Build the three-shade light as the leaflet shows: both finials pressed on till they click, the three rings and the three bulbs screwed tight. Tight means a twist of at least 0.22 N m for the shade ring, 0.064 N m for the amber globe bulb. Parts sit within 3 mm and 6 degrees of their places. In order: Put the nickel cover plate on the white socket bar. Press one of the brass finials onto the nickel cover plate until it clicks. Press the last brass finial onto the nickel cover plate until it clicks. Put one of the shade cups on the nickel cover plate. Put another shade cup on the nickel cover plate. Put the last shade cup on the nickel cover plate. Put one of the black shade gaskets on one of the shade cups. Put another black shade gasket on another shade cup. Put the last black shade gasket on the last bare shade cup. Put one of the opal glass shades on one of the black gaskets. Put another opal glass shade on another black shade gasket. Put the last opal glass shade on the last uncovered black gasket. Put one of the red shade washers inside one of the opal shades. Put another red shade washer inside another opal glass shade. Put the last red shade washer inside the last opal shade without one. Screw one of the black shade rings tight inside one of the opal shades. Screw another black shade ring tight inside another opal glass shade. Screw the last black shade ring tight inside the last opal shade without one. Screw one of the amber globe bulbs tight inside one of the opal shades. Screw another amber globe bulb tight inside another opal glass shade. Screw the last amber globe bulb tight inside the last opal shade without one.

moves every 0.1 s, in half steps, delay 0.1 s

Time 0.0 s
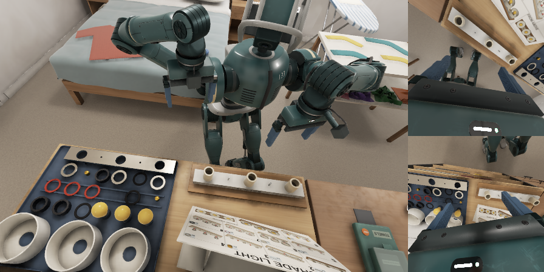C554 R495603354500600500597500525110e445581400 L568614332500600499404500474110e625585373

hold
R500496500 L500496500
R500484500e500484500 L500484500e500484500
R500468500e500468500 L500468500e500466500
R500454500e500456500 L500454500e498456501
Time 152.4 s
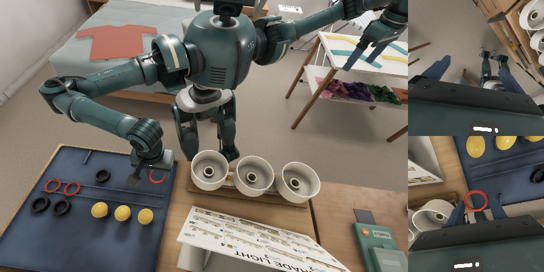C554 R474646315500600500401500512053e407600351 L631588392500600500412500453110e643567458

R610500502e578512416
R610498502498500500500e586508421
R611498504e591508429
R611500504e600508436
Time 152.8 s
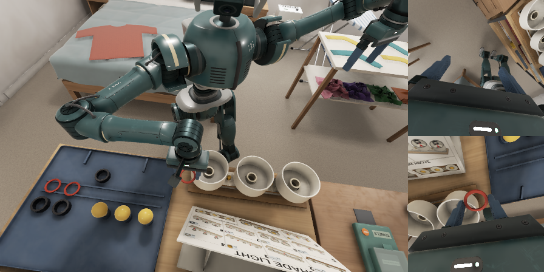C554 R498646315500600500401500512053e424603333 L631587392500600500412500453110e643567458

R609500504
R609500504
R611500504
R611500504
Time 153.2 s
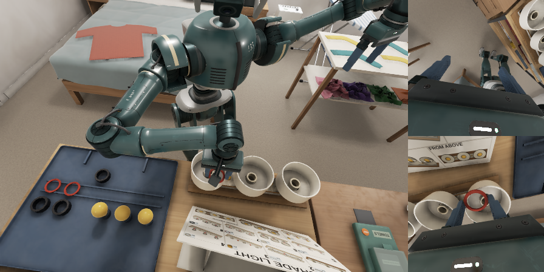C554 R522646316500600500401500512053e446605321 L631587392500600500412500453110e643567457

R611500504
R610500502
R610500502498500498500
R611498504
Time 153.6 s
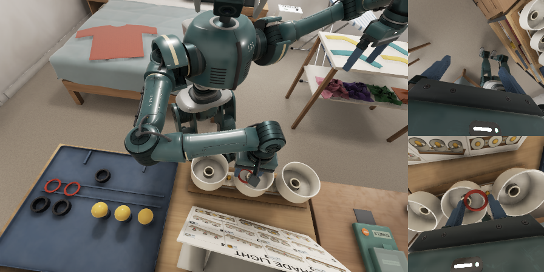C554 R549646317500600500401500512053e475605316 L631588392500600500412500453110e643567457

R611498504
R610500502
R608502502
R608504502
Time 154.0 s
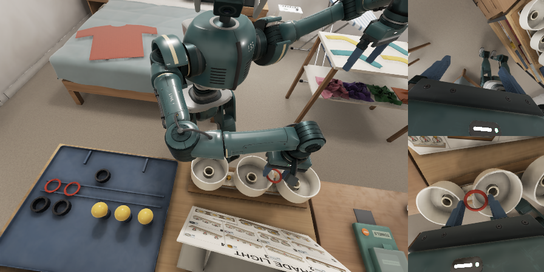C554 R569646318500600501401500512053e493603319 L631588392500600500412500453110e643567457

R608514502498500498500
R600530501
R568550499
R536562497
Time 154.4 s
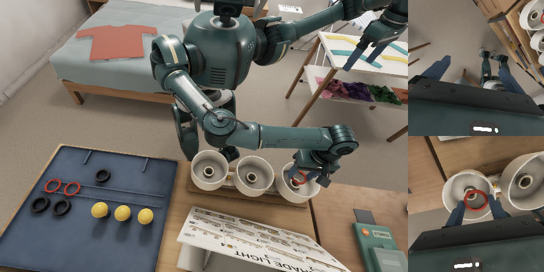C554 R591651319499600500401499512053e516602330 L631588392500600500412500453110e643567457

R514556495
R504538498
R498518498
R498506498
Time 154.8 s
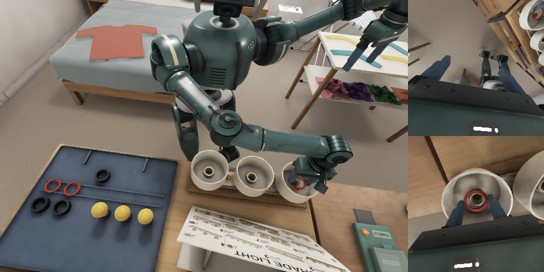C554 R594661319500600500401500512053e520607334 L631588392500600500412500453110e643567457

hold
hold
hold
R498502504
R498504506
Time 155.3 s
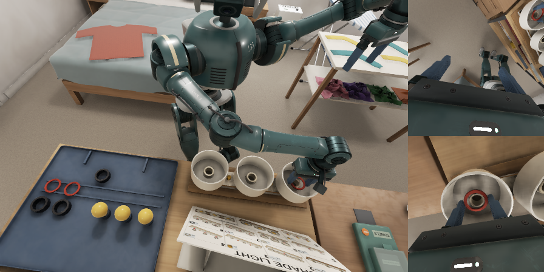C554 R594662319500600500401500512053e520607334 L631588392500600500412500453110e643567457

R498510504
R500512502
R500516500
R500518500
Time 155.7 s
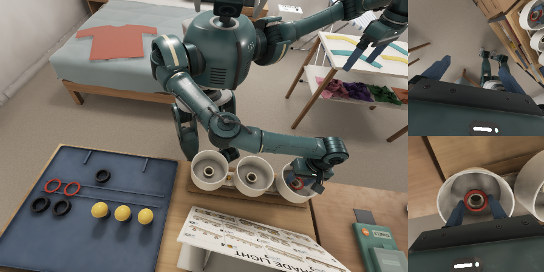C554 R594664320500600500401500512053e520608333 L631588392500600500412500453110e643567457

R500524500
R500528500
R500520500
hold
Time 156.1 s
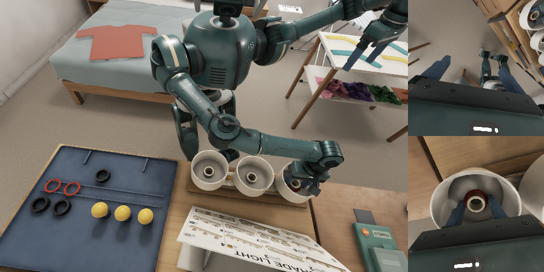C554 R594669320500600500401500512053e520610334 L631588392500600500412500453110e643567457

R500502498
hold
R500502498500500500515
hold
hold
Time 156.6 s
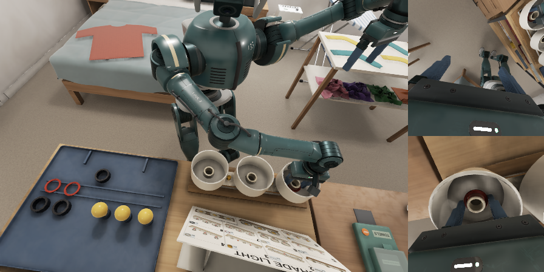C554 R594669320500600500401500512057e520611334 L631588392500600500412500453110e643567457

hold
hold
hold
R500484500
R500462502
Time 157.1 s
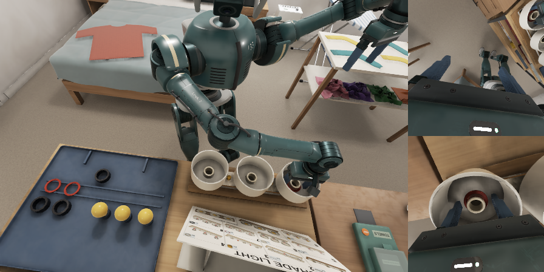C554 R594669320501600500401501512068e520611334 L631588392500600500412500453110e643567457

R500434502
R494418500
R464420499
R430436499500500502500
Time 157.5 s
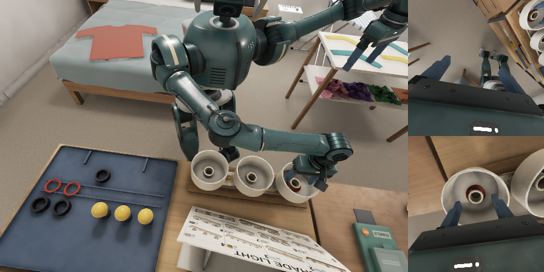C554 R593656320501600500401501512068e519605332 L631588392500600500412500453110e643567457

R404460497500502502500
R390480498
R386496498502504500500
R386502498502506502500
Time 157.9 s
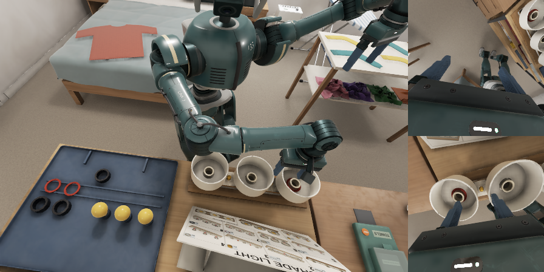C554 R575646319500600499401501512068e501602322 L631588392500600500412500453110e643567457

R385502496502508502500
R383502497502508502500
R384502499502510502500
R386502498502510502500
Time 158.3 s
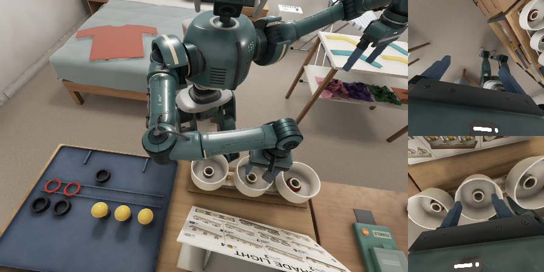C554 R551646319501600499402501517068e477604316 L631588392500600500412500453110e643567457

R386502498502508500500
R386504498502508500500
R385502496502508502500
R385502496502510502500
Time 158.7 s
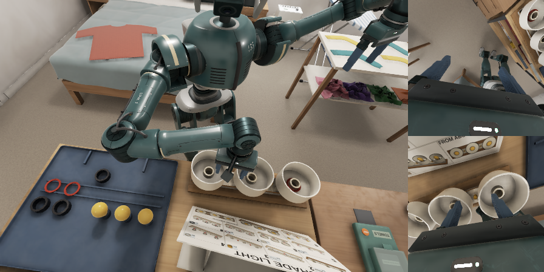C554 R526646318501600499403501524068e452605319 L631588392500600500412500453110e643567457

R386502498502510500500
R386502498500508500500
R386502498500508502500
R388500498502508502500
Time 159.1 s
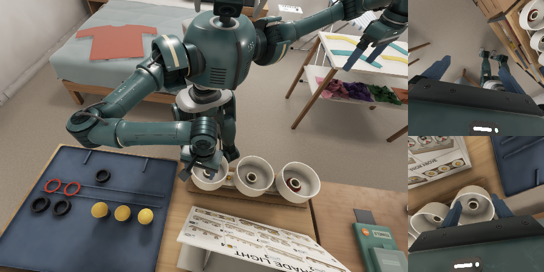C554 R502646317501600499405501530068e428604330 L631588392500600500412500453110e643567457

R388500498502508500500
R387500496500510500500
R387500496500510500500
R388502498502508500500
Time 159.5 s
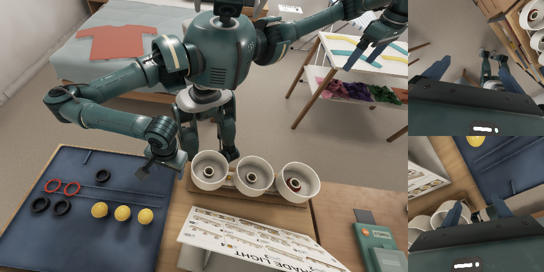C554 R477646317501600499407501536068e409601348 L631588392500600500412500453110e643567457

R387502496500508500500
R387500496500508502500
R388500498500510502500e474486578
R388502498500510500500
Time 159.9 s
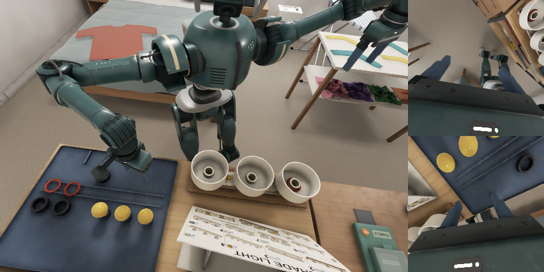C554 R453646316500600499409501542068e399596368 L631588392500600500412500453110e643567457

R387502496500508500500
R387500496500508500500
R387500496500508500500e493498547
R388500498500508500500
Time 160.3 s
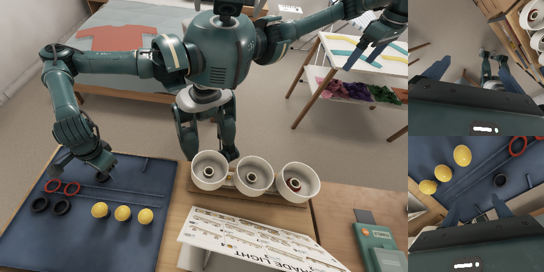C554 R426646315501600500413501548068e395594385 L631588392500600500412500453110e643567458

R388502498500506502500
R389506496500506502500
R391516496
R398534498e500504500
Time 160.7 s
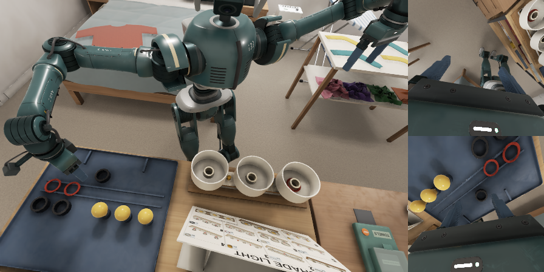C554 R404647315500600500415500552068e394593389 L631588392500600500412500453110e643567458

R428564497e500510494
R464590497e499516490
R488594497
R498584498
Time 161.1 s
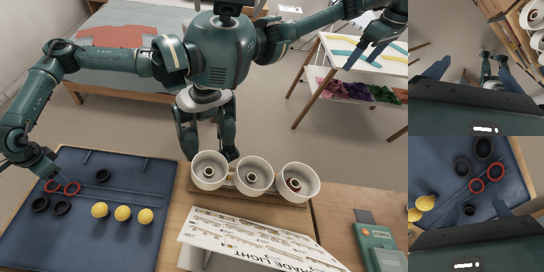C554 R388659314500600500415500552068e394595388 L631587392500600500412500453110e643567458

R502560500
R502540500
R500520500
hold
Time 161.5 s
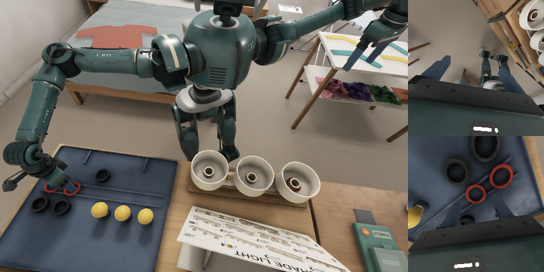C554 R388673314500600500415500552068e395596385 L631588392500600500412500453110e643567458

hold
hold
hold
R500510500
R500522500
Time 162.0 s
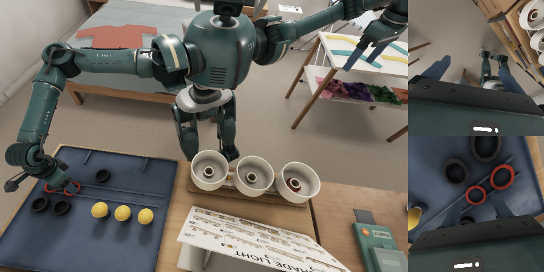C554 R388674314500600500415500552068e395596385 L631588392500600500412500453110e643567458

R502528500
R500528500
R500522498
R500516500
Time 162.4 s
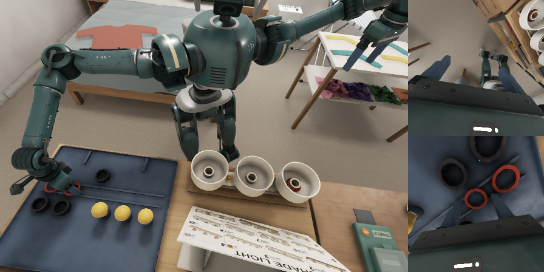C554 R388680314500600500415500552068e395596383 L631588392500600500412500453110e643567458

R500508500
hold
hold
R500500500500500500475
hold
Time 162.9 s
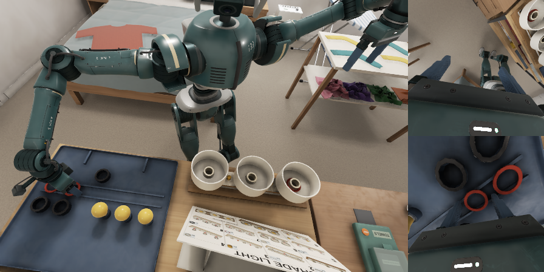C554 R388682314500600500415500552068e395596382 L631588392500600500412500453110e643567458

hold
hold
hold
hold
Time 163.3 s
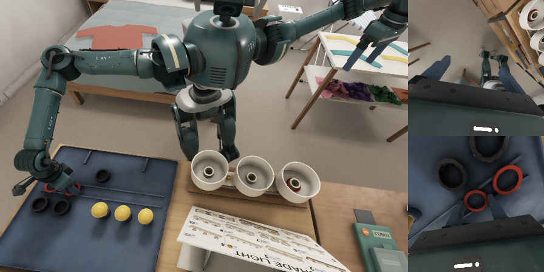C554 R388682314500600500415500552053e395596382 L631588392500600500412500453110e643567458

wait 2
R500482500e499502508
R500462500e497504518
R500438500
R502418500
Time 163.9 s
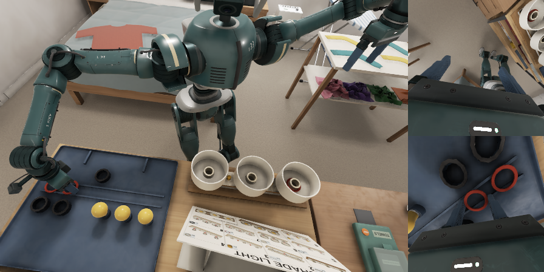C554 R388676314500600500415500552053e395597384 L631587392500600500412500453110e643567458

R500402502
R504396502
R530406502e499496512
R562426503
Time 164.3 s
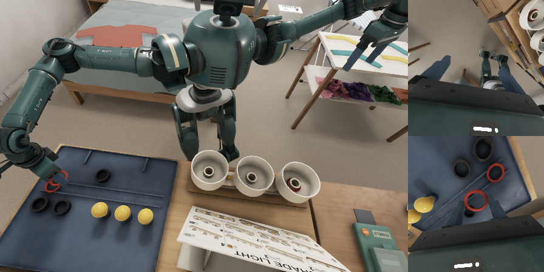C554 R391653314500600500415500552053e394594390 L631587392500600500412500453110e643567458

R588452503
R605476506502498500500
R611492506500496498500
R611498506500494498500e502506478
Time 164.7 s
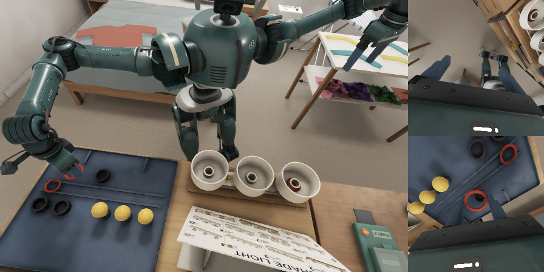C554 R409646315499600500414499552053e394593390 L631588392500600500412500453110e643566458

R611500506500494498500e504510468
R613500506500494500500e505508458
R613498506500494500500e508504447
R611500506502494500500e510510439
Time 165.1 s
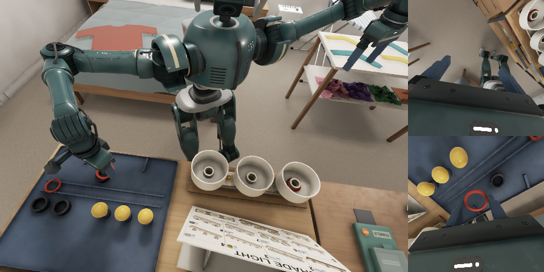C554 R433646317499600499412500548053e395594383 L631587392500600500412500453110e643567457

R611500506502494498500
R611500504500492498500
R611500506500492500500
R611498506500494500500
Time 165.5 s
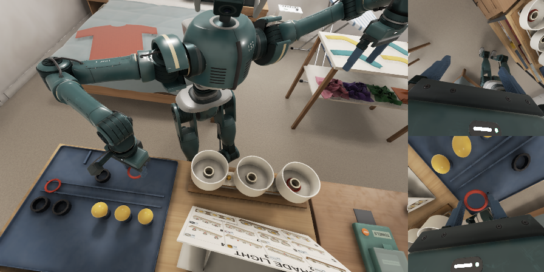C554 R456646318500600500410500543053e398596369 L631587392500600500412500453110e643567457

R611500506500494500500
R611500506500494500500
R611500506500494500500
R611500506500494500500e580514410
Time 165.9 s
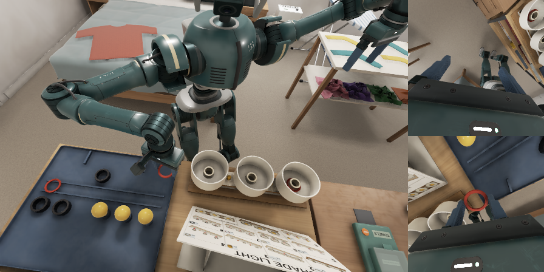C554 R480646319500600500408500540053e409601348 L631588392500600500412500453110e643567457

R611500506498492500500
R613498504498492498500
R611500506500494498500
R611500506500494500500
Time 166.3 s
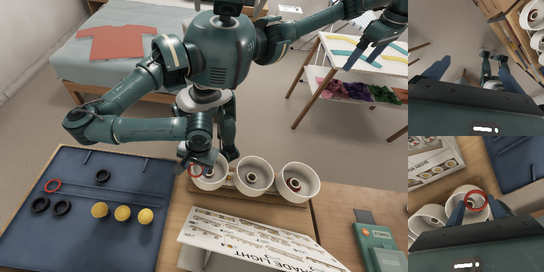C554 R505646321500600500406500535053e428604330 L631588392500600500412500453110e643567458

R611500506500494500500
R613500506498494500500
R611502504498494498500e610498474
R611504504e605492482
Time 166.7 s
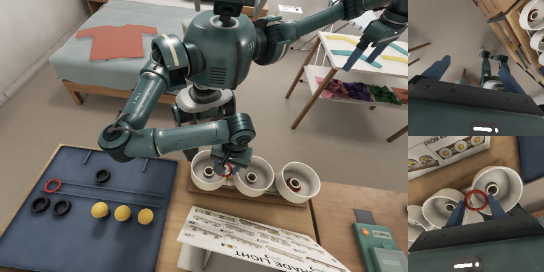C554 R529646322499600500405499530053e453606319 L631588392500600500412500453110e643567458

R609514504500498498500e602498490
R601528505e596510499
R570548503
R538562501
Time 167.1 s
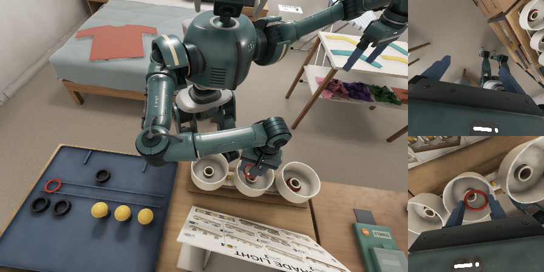C554 R551651323499600500404499529053e475606317 L631587392500600500412500453110e643567457

R514556499
R504538498
R500520500
hold
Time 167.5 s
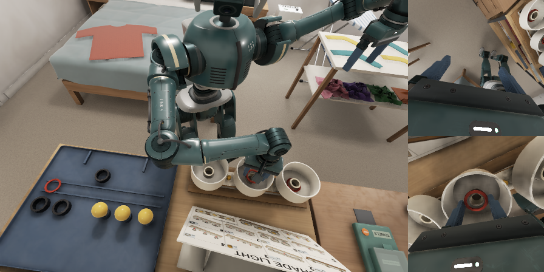C554 R554661323500600500404500529053e480611317 L631588392500600500412500453110e643567457

hold
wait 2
R500500502
R500504504
R500508504
